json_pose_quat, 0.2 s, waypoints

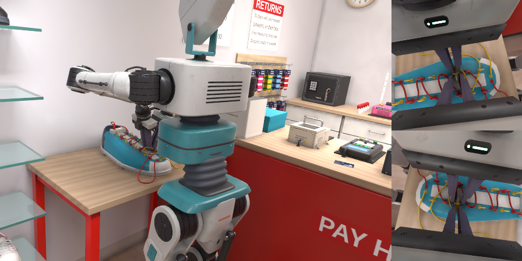R 438 -93 855, 12 30 -95, 98 10 16, 7. L 433 -56 856, 18 -30 -94, -98 -9 -16, 20. Base. Camera -769 788 1357, 70 -67 -26, -67 -74 10
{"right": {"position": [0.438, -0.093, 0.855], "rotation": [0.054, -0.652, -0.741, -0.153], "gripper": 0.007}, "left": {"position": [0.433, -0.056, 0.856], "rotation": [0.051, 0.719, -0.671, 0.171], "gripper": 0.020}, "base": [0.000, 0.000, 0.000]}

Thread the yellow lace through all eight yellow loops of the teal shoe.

{"right": {"position": [0.438, -0.092, 0.854], "rotation": [0.054, -0.651, -0.741, -0.154], "gripper": 0.000}, "left": {"position": [0.433, -0.055, 0.856], "gripper": 0.010}}
